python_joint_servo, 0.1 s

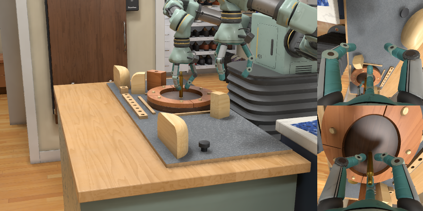R joints 109 12 -103 99 -102 94 -111, 453 4 81, 0 0 -100, 97 -25 0, 24, tips 0 -20 147, 17 10 146, -17 10 146. L joints 117 62 -92 105 -125 139 33, 423 363 202, 0 0 -100, 76 65 0, 75, tips 0 46 147, 39 -23 146, -39 -23 146. Torso joints 280. Base. Camera 975 1565 479, -26 -93 -28, -96 27 0
right.servo_j([1.898, 0.217, -1.796, 1.731, -1.775, 1.647, -1.939])
right.gripper.move(0.024)
right.move_thumb(0.000, -0.020, 0.147)
right.move_index(0.017, 0.010, 0.146)
right.move_middle(-0.017, 0.010, 0.146)
left.servo_j([2.049, 1.089, -1.598, 1.833, -2.177, 2.423, 0.574])
left.gripper.move(0.075)
left.move_thumb(0.000, 0.046, 0.147)
left.move_index(0.039, -0.023, 0.146)
left.move_middle(-0.039, -0.023, 0.146)
torso.move(0.280)
base.move(0.000, 0.000, 0.000)

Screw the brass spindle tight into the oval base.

right.servo_j([1.922, 0.210, -1.829, 1.731, -1.737, 1.608, -2.560])
right.gripper.move(0.018)
right.move_thumb(0.000, -0.015, 0.147)
right.move_index(0.014, 0.008, 0.146)
right.move_middle(-0.014, 0.008, 0.146)
left.move_index(0.038, -0.023, 0.146)
